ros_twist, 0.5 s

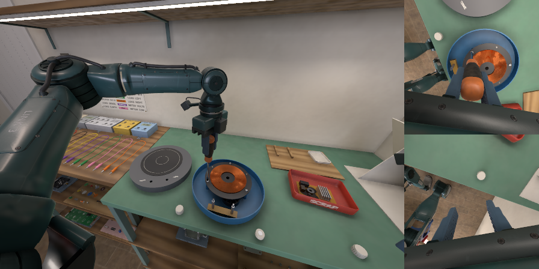R 367 -310 174, -1 -1 -100, 64 -77 0, 54. L 456 135 214, -1 1 -100, 94 -35 -1, 29. Base. Camera 114 32 480, 80 30 -51, 35 -94 0

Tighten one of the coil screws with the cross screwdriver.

right_twist: {linear: {x: 0.000, y: 0.000, z: 0.000}, angular: {x: 0.00, y: 0.00, z: 0.00}}
right_gripper: {position: 0.054}
left_twist: {linear: {x: -0.001, y: 0.001, z: -0.014}, angular: {x: -0.01, y: 0.01, z: -1.19}}
left_gripper: {position: 0.000}
cmd_vel: {linear: {x: 0.000, y: 0.000}, angular: {z: 0.000}}
